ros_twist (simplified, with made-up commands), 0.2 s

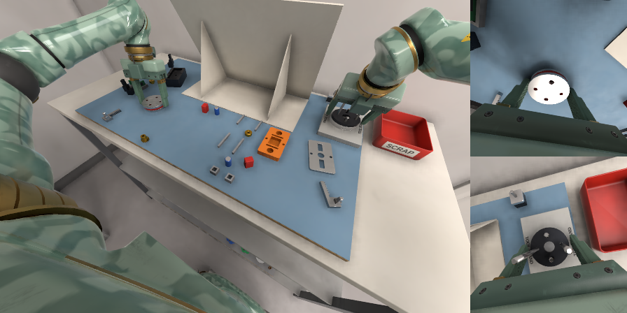R 695 -52 53, 44 0 -90, 1 -100 0, 81. L 489 509 28, -23 -9 -97, 34 -94 1, 74. Base. Head 30 52. Camera 221 38 328, 53 31 -79, 50 -86 0

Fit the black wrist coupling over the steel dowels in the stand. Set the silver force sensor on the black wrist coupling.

right_twist: {linear: {x: -0.002, y: -0.002, z: 0.061}, angular: {x: 0.00, y: 0.00, z: 0.00}}
right_gripper: {position: 0.081}
left_twist: {linear: {x: -0.004, y: -0.056, z: 0.066}, angular: {x: 0.03, y: -0.05, z: 0.08}}
left_gripper: {position: 0.063}
cmd_vel: {linear: {x: 0.000, y: 0.000}, angular: {z: 0.00}}
head: {pan: 0.00, tilt: 0.00}
